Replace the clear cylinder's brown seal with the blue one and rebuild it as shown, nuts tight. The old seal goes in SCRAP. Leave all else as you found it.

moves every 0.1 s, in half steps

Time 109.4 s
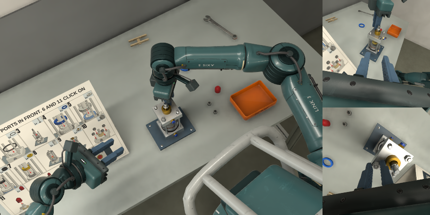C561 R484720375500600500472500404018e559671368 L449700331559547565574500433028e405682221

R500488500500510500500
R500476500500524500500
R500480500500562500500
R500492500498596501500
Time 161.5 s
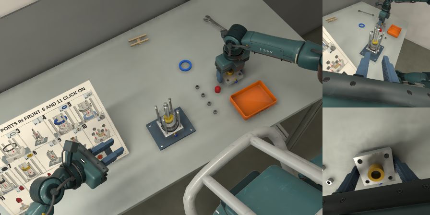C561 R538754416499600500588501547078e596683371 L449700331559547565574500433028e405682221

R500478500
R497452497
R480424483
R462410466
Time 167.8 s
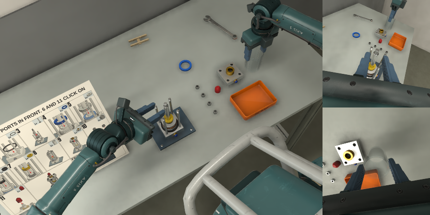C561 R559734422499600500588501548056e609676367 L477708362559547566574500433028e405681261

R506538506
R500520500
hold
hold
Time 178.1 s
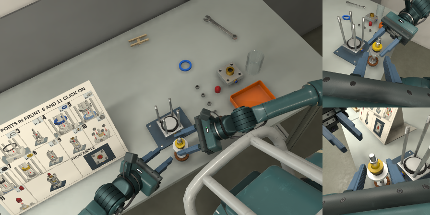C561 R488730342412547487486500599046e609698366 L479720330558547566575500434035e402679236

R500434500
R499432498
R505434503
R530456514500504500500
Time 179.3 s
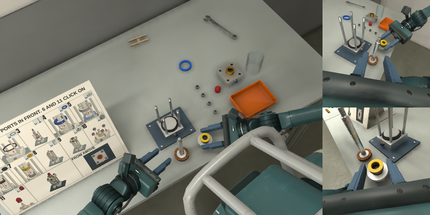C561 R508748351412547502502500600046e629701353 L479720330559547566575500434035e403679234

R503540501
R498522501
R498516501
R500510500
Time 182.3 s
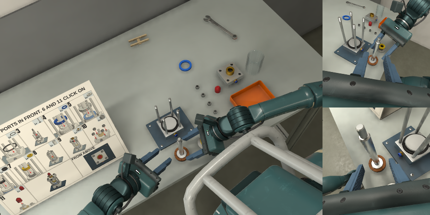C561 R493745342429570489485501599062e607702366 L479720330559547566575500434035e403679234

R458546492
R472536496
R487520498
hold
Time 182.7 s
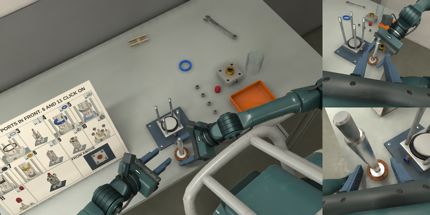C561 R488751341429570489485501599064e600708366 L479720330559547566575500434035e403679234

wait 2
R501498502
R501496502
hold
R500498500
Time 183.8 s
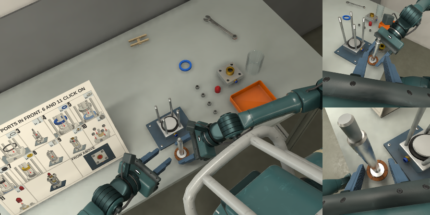C561 R488751341429569490486499599050e600708366 L479720330559547566575500434035e403679234

R500500500498500501460
R500500500500500500460
R500500500500500500490
R500500500500500500490
R500500500500500500490
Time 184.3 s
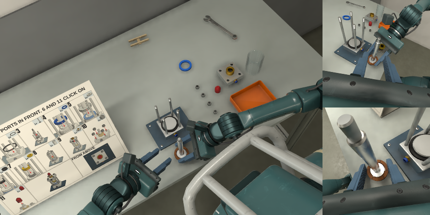C561 R488751342429569490486500599047e600708366 L479720330559547566575500434035e403679234

hold
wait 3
R500478500e500484506
R500454500e499470511
R500434500
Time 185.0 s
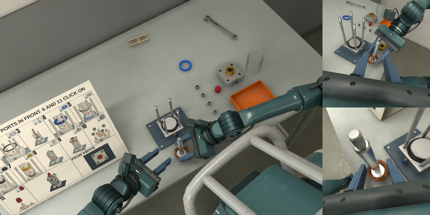C561 R488748342428569490486500599047e600705367 L479720330559547566575500434035e403679234

R500426500
R500416500
R500408500
R499402498
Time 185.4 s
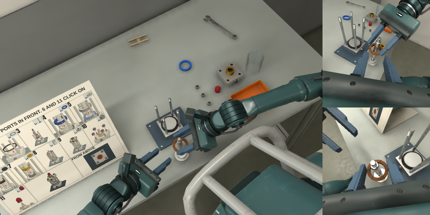C561 R488729342429569490486500599047e599696369 L479720330559547566575500434035e403679234

R505406503500502500500e499446509
R533440525500512500500
R567482552499522503500
R591514568499526504500
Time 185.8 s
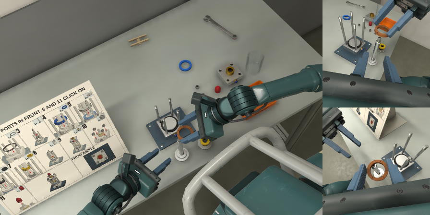C561 R495717347428569496494500600047e607689368 L479720330559547566575500434035e403679234

R596528572499528504500
R598534572501530502500
R599536573501530502500
R598536572501530502500
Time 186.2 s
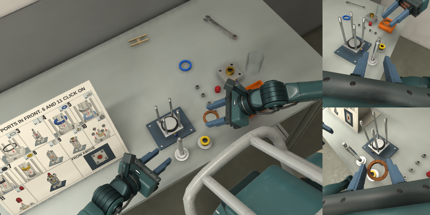C561 R513722359426567509512500599047e631689354 L479720330559547566575500434035e403679234

R599538573501530502500
R598540572501530502500
R598542572501530502500
R598540572501530502500
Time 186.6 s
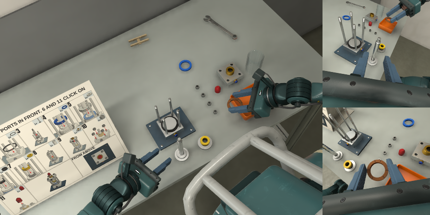C561 R536731376429566526535500594047e645685339 L479720330559547566575500434035e403679234

R596538570503530501500
R581534558501526502500
R562526543501518502500
R535514525501510502500
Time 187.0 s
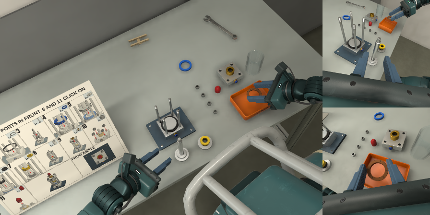C561 R553738388434564539551500586047e650680330 L479720330559547566575500434035e403679234

R514504510502504499500
hold
hold
R497500499
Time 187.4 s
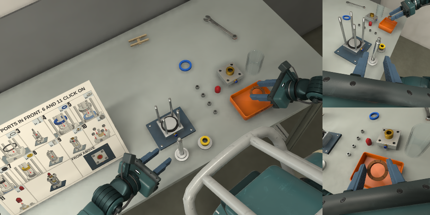C561 R554738390435564541553499585047e651680329 L479720330559547566575500434035e403679234

hold
R495510497
R488528495
R488542495498500501500
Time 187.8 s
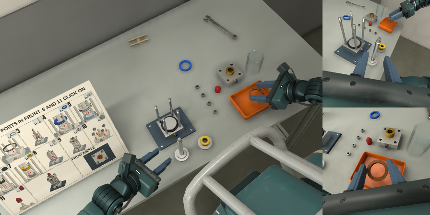C561 R553741389435564541553499585047e650681331 L479720330559547566575500434035e403679234

R493546498
R498542501
R500534500
R500522500
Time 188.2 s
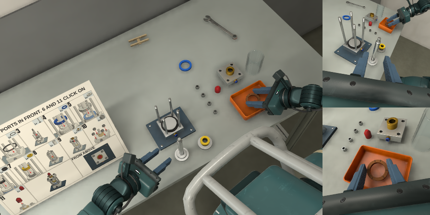C561 R552749389435564540553500585047e648684334 L479720330559547566575500434035e403679234

R500510500
hold
hold
R502500499500500500514
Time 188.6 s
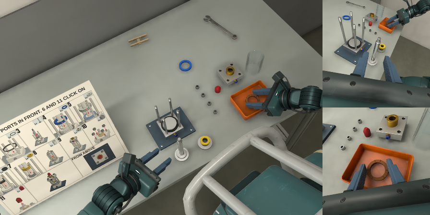C561 R552751389435564540553500585047e648684334 L479720330559547566575500434035e403679234

R502500499500500500510
hold
hold
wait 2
R500472500
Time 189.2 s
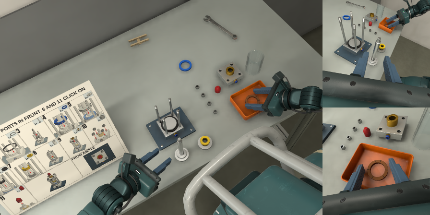C561 R552751389435564540553500585057e648684334 L479720330559547566575500434035e403679234

R495444506
R472434524499496498500
R443446545499494498500
R420468565499492498500e449532577
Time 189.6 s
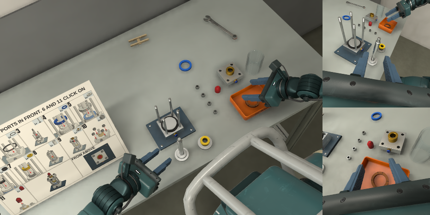C561 R547739393434565539551500586057e646685337 L479720330559547566575500434035e403679234

R410484575499492496500
R407494578499492496500
R407504576499492496500
R407510578499492498500
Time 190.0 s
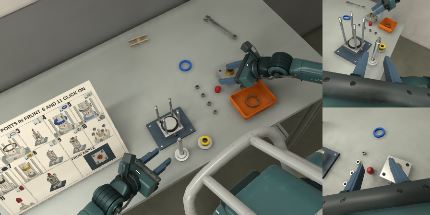C561 R530737407434567534546500589057e630691355 L479720330558547566575500434035e403679234

R407512578499492498500
R407516578499492496500e390520556
R412522574501492496500e387518547
R428528563501494497500e403516531
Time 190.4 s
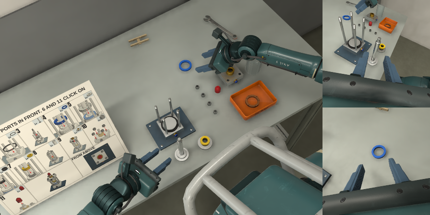C561 R509741425433569528539500592057e607696367 L479720330558547566575500434035e403679234

R449528545499496498500
R476518524
R492508509
hold
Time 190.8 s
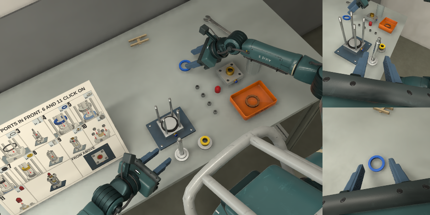C561 R502744431433570526537501593057e596698369 L479720330559547566575500434035e403679234

R503502501
hold
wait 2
R503502501
hold
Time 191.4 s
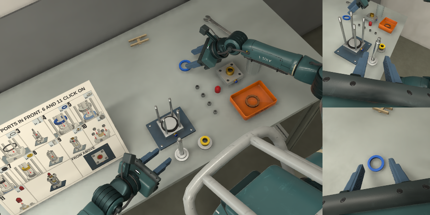C561 R502745431433569527537500593057e597698369 L479720330559547566575500434035e403679234

R501500502
hold
hold
R478522503502500499507
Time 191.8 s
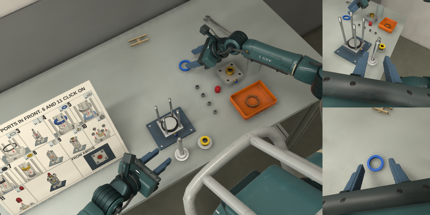C561 R502745431433569527537500593057e596698369 L479720330559547566575500434035e403679234

R458542505
R459546505
R477532505
R493516504
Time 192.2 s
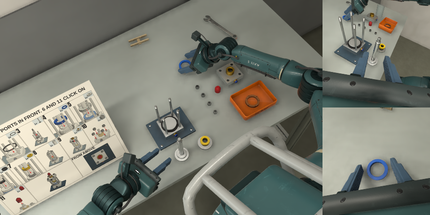C561 R495753432433569527537500593064e588702370 L479720330559547566575500434035e403679234

hold
R500500500
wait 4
R498498501
hold
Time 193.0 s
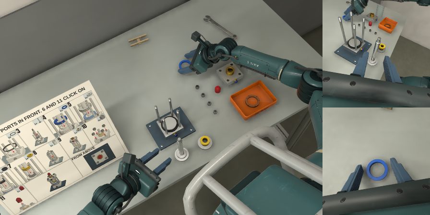C561 R495753432433569527537500593064e588703369 L479720330559547566575500434035e403679234

hold
hold
R500500500500500500460
R500500500500500500460
R500500500500500500460
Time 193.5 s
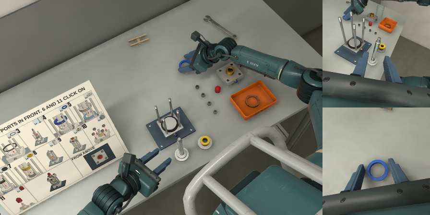C561 R495753432433569527537500593055e588703370 L479720330559547566575500434035e403679234

R500500500500500500460
R500500500500500500490
R500500500500500500490
R500500500500500500490
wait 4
R500474500
R501444496500498500500
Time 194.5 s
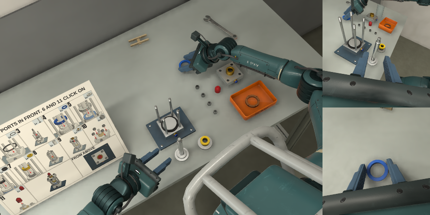C561 R495753432433569527537500593048e588702370 L479720330559547566575500434035e403679234

R498422475500494500500
R495420451498488501500
R494422428498484501500
R492426410500482500500
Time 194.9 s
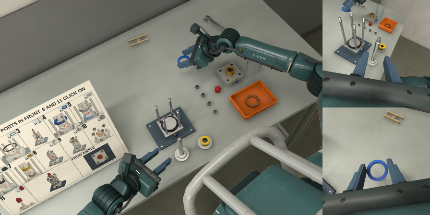C561 R494735424431569522531500595048e594695370 L479720330559547566575500434035e403679234

R493436399500482500500
R492444396500482500500
R491448392498482501500
R489450388498482501500
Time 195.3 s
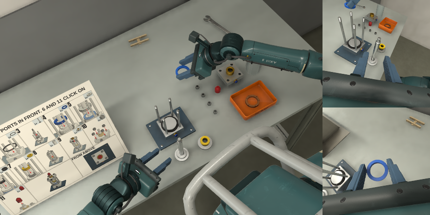C561 R492723402429569514519499598048e602690369 L479720330559547566575500434035e403679234

R491454387498482501500
R491460387499482498500e510478499
R491464385500480500500e506474500
R490468383500480500500e496480501
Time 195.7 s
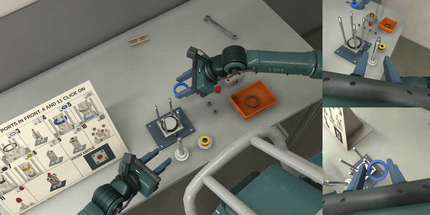C561 R491715382428569506508499600048e604685369 L479720330559547566575500434035e403679234

R490472383498482501500
R491476381498482501500
R491492381497482499500
R491504385500482500500
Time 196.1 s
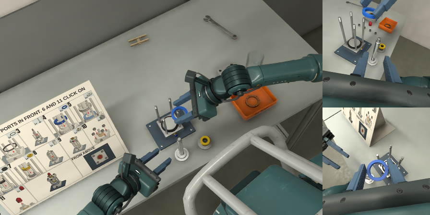C561 R489710354428569496494500600048e602683370 L479720330559547566575500434035e403678234

R494524414500486500500
R498538446500490500500
R498528475498494501500
R499512492
